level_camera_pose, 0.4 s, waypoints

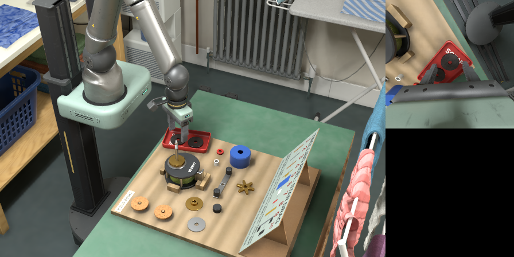R -57 1132 1299, 0 100 0, -57 0 82, 64. Camera 1190, -1 65 76, 100 1 0
R486783575500600500443500582064

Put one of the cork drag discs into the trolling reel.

R485761566500600500443500582063
